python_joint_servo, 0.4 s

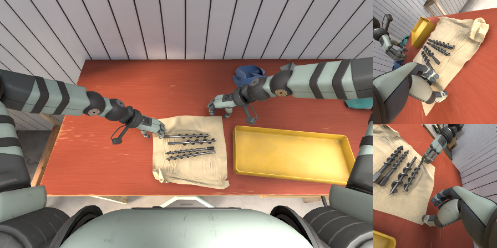R joints 112 36 34 104 8 -12 -93, 476 -126 918, 0 -1 -100, 31 95 -1, 35, tips 13 16 104, 17 63 105, 3 63 105, -11 63 102. L joints 107 36 29 109 3 -13 -110, 407 126 869, 0 -1 -100, -2 100 -1, 35, tips 13 -15 104, 18 -63 105, 4 -63 105, -10 -63 102. Torso joints 801. Base. Head 0 62. Camera 119 0 1514, 47 0 -88, 0 -100 0
right.servo_j([1.957, 0.620, 0.592, 1.813, 0.138, -0.211, -1.618])
right.gripper.move(0.035)
right.move_thumb(0.013, 0.016, 0.104)
right.move_index(0.017, 0.063, 0.105)
right.move_middle(0.003, 0.063, 0.105)
right.move_ring(-0.011, 0.063, 0.102)
left.servo_j([1.862, 0.627, 0.514, 1.895, 0.058, -0.228, -1.926])
left.gripper.move(0.035)
left.move_thumb(0.013, -0.015, 0.104)
left.move_index(0.018, -0.063, 0.105)
left.move_middle(0.004, -0.063, 0.105)
left.move_ring(-0.010, -0.063, 0.102)
torso.move(0.801)
base.move(0.000, 0.000, 0.000)
head.move(0.001, 1.082)

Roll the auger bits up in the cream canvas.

right.move_thumb(0.013, 0.015, 0.104)
right.move_ring(-0.010, 0.063, 0.102)
left.servo_j([1.856, 0.605, 0.529, 1.896, 0.059, -0.213, -1.905])
left.move_index(0.017, -0.063, 0.106)
left.move_middle(0.003, -0.064, 0.105)
head.move(0.004, 1.080)
